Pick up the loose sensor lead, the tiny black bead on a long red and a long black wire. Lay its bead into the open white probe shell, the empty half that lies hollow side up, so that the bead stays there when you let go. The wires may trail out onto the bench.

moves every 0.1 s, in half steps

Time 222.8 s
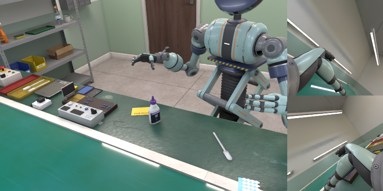C529 R482629570480516403411456511096t515488623i521606624m504606625r487607622e567681656 L577607425411501546542543580096t515512623i521394624m504394625r487393622e657674477

R501498501 L503498503
Rm500498500
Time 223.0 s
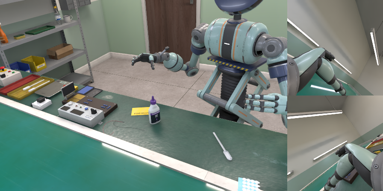C529 R481628570480516403411456511096t515488623i521606624m504606625r487607622e567681656 L577607425411501547542543580096t515512623i521394624m504394625r487393622e657674477

Ri498500500m500481499r500489501
R503500503i496500500m500456485r500458494
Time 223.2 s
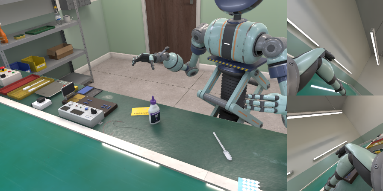C529 R481628570480516403411456511096t515488623i520606624m504594625r487599622e567681656 L577607425411501547542543580096t515512623i521394624m504394625r487393622e657674477

Ri495500500m502445462r502437467
Rm502459456r503449447
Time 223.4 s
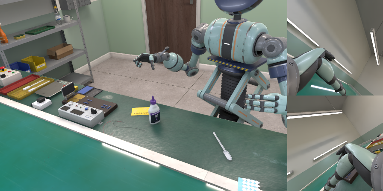C529 R482629570480516403411456511076t515488623i517605624m505553599r488550603e567681656 L577607425411501547542543580096t515512623i521394624m504394625r487393622e657674477

Ri498500500m502482469r502478457
Rr501496479
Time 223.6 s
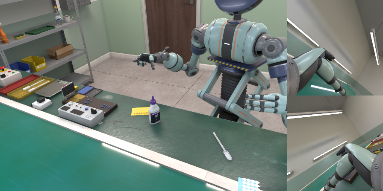C529 R482629570480516403411456511071t515488623i516605624m506544580r490540572e567681656 L577607425411501547542543580096t515512623i521394624m504394625r487393622e657674477

Rm500499494r500499493
Ri499500500m500500495r500500495
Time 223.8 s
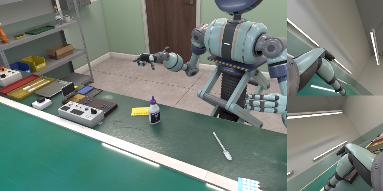C529 R482629570480516403411456511071t515488623i515605624m506543577r490539569e567681656 L577607425411501547542543580096t515512623i521394624m504394625r487393622e657674477

R493506496501500499500t500503501i500496501
R480518486506498497500t500507501i500493501
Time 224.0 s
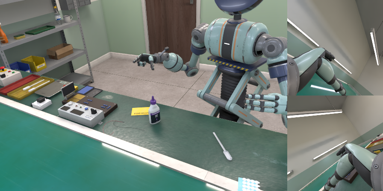C529 R480630569480517404410457511069t515489623i515602625m506543574r490540566e567681656 L577607425411501547542543580096t515512623i521394624m504394625r487393622e657674477

R463534472511496494500t500510501i500491501
R448548459516496490500t500511500i500490500
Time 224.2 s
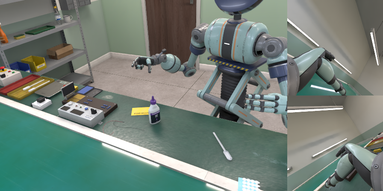C529 R477633567482521404409458508061t515495624i515598625m506543574r490540566e563680655 L577607425411501546542543580096t515512623i521394624m504394625r487393622e657674477

R442554448518494490500t500509499i500490496
R443556441521490490500t500509494i500490491
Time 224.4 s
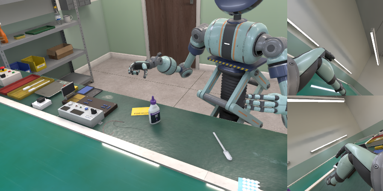C529 R469641559486530406407462502048t515503624i515588623m506543574r490540566e555680652 L577607425411501546542543580096t515512623i521394624m504394625r487393622e657674477

R449554435524488490500t500511488i500490487
R452552432525486491500t501511484i501491486 L501498501
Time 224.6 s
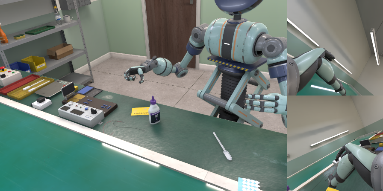C529 R464647552492539408406466494037t516510616i515581614m506543574r490540566e547678650 L577607425411501546542543580096t515512623i521394624m504394625r487393622e657674477

R457548427525484491500t501510488i501491491
R463546424527482493500t500509493i501491496
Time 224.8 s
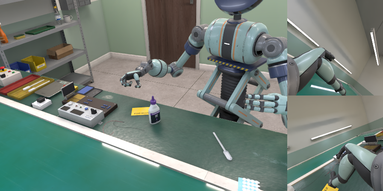C529 R460652546497545411406469487030t517515609i516577608m506543574r490540566e538675647 L577607425411501546542543580096t515512623i521394624m504394625r487393622e657674477

R467540425528480494500t500510498i501490500
R473534428528478497500t501510499i501493500
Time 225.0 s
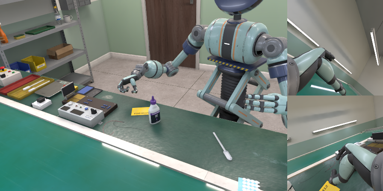C529 R456658536506556417407474475019t516522607i517569608m506543574r490540566e529671642 L577607425411501546542543580096t515512623i521394624m504394625r487393622e657674477

R479526434530478499500t501509500i500495500
R483520438528478500500t500501500i500498499
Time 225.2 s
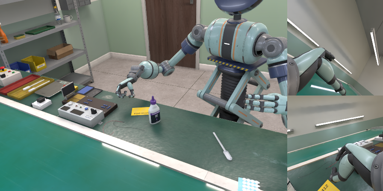C529 R453661530513565425409478465012t517528607i517567608m506543574r490540566e521666637 L577607425411501546542543580096t515512623i521394624m504394625r487393622e657674477

R486514443528478500500t500503498i502490496m500500498r500500498
R490512448528478500500t500496500i500498500m500500501r501500500
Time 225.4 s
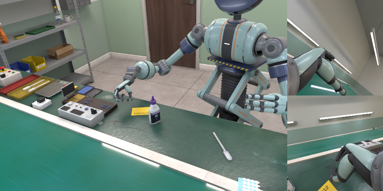C529 R452663524519572433412482456009t517528606i518562606m506543573r490540565e515662631 L577607425411501546542543580096t515512623i521394624m504394625r487393622e657674477

R491508455527476501500t501500500m500500501r500500501
R491504460527476501500t501502500i500500501m500500501r500500501
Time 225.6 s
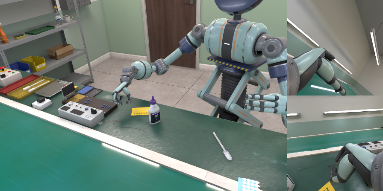C529 R451665520525578443417487446012t517527606i518564607m506543574r490540566e510657625 L577607425411501546542543580096t515512623i521394624m504394625r487393622e657674477

R490498467527478501500t501510497i502492497m500500497r500501498
R493492473527478504500t500502500i500501500m500501500r500501500
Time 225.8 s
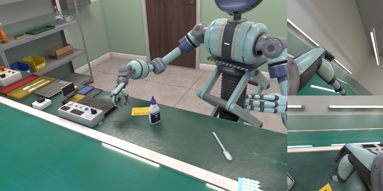C529 R450665516529583453422493438004t518532605i519559606m506543572r490541565e506652618 L577607425411501546542543580096t515512623i521394624m504394625r487393622e657674477

R493490482524480504500i499503501m500500501r500500501
R494492489518486501500m500500502
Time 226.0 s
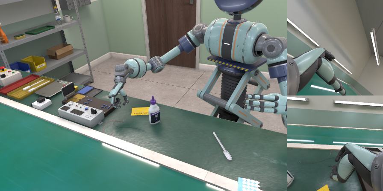C529 R449664515531587463426497433008t518530606i518564607m506543574r490541566e503647613 L577607425411501546542543580096t515512623i521394624m504394625r487393622e657674477

R499494496511492500500
R501494499507496501500
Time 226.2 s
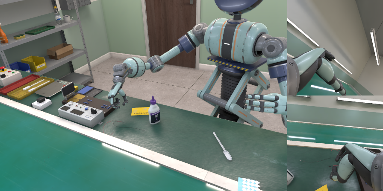C529 R448664514532589467428500431009t518530606i518564608m506543574r490540567e502644610 L577607425411501546542543580096t515512623i521394624m504394625r487393622e657674477

hold
hold
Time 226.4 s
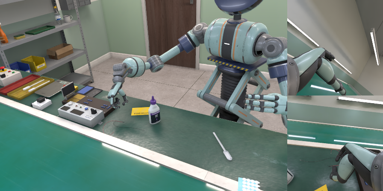C529 R448664514532589468428500430009t518530606i518564608m506543574r490540567e502644609 L577607425411501547542543580096t515512623i521394624m504394625r487393622e657674477

R503500500500498500500
hold
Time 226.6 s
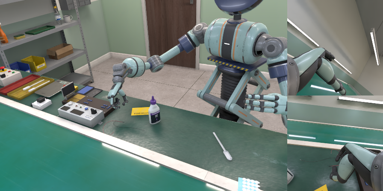C529 R448664514532589468429500430009t518530606i518564608m506543574r490540567e502644609 L577607425411501547542543580096t515512623i521394624m504394625r487393622e657674477

R503498503
hold
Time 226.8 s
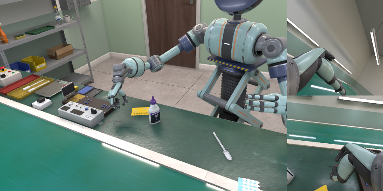C529 R448664514532589468429500430009t518530606i518564608m506543574r490540567e502643609 L577607425411501547542543580096t515512623i521394624m504394625r487393622e657674477

hold
hold
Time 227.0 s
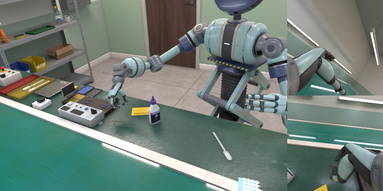C529 R448664514532589468429500430009t518530606i518564608m506543574r490540567e502644609 L577607425411501547542543580096t515512623i521394624m504394625r487393622e657674477

hold
R504496504
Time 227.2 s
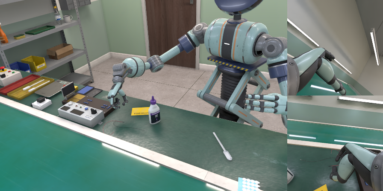C529 R448664514532589468429500430009t518530606i518564608m506543574r490540567e502644609 L577607425411501547542543580096t515512623i521394624m504394625r487393622e657674477

hold
hold
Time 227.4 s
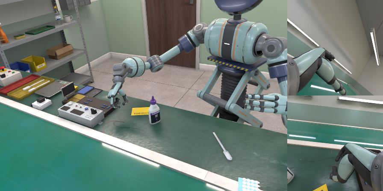C529 R449664515532589468429500430009t518530606i518564608m506543574r490540567e502644609 L577607425411501547542543580096t515512623i521394624m504394625r487393622e657674477

hold
R506508494
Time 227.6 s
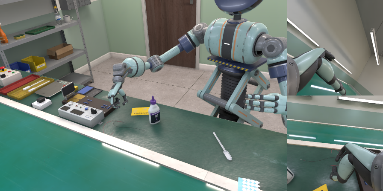C529 R449664515532589468429500430009t518530606i518564608m506543574r490540567e502644609 L577607425411501547542543580096t515512623i521394624m504394625r487393622e657674477

R510520487
R513534482
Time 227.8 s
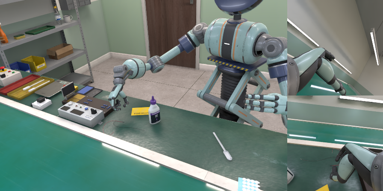C529 R449666513532589468429500430009t518530606i518564608m506543574r490540567e502645608 L577607425411501547542543580096t515512623i521394624m504394625r487393622e657674477

R514540477
R513536479
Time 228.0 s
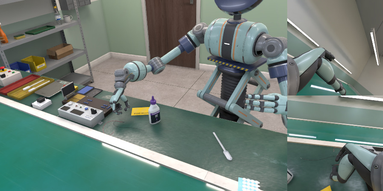C529 R450670510532589468429500430009t518530606i518564608m506543574r490540567e504646607 L577607425411501547542543580096t515512623i521394624m504394625r487393622e657674477

R510526484
R507516493
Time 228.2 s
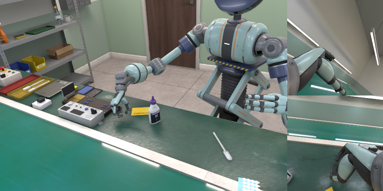C529 R451674509532589468429501430009t518530606i518564608m506543574r490540567e504647605 L577607425411501547542543580096t515512623i521394624m504394625r487393622e657674477

R507508496
R504502499
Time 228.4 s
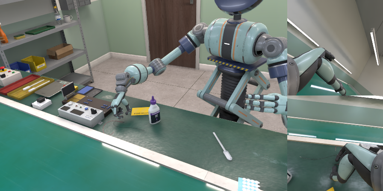C529 R451675508532589468429500430009t518530606i518564608m506543574r490540567e505648605 L577607425411501547542543580096t515512623i521394624m504394625r487393622e657674477

hold
hold
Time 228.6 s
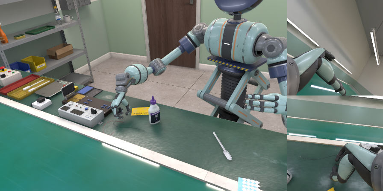C529 R451675508532589468429500430009t518530606i518564608m506543574r490540567e505648604 L577607425411501547542543580096t515512623i521394624m504394625r487393622e657674477

hold
R499506499
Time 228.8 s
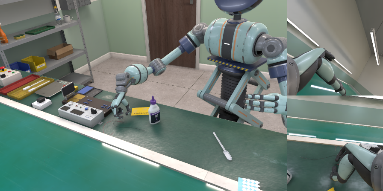C529 R451675508532589468429500430009t518530606i518564608m506543574r490540567e505648604 L577607425411501547542543580096t515512623i521394624m504394625r487393622e657674477

R497516494
R497520492
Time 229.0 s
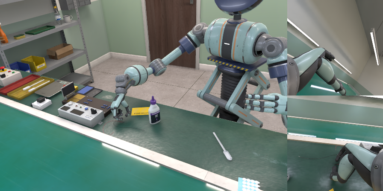C529 R451678507532589468429500430009t518530606i518564608m506543574r490540567e505648603 L577607425411501547542543580096t515512623i521394624m504394625r487393622e657674477

R497518492
R499514493
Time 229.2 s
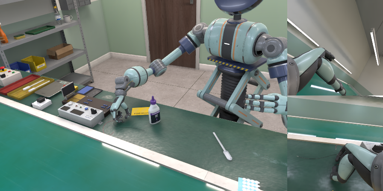C529 R450680505532589468429501430009t518530606i518564608m506543574r490540567e505648602 L577607425411501547542543580096t515512623i521394624m504394625r487393622e657674477

R499512496
R500510497
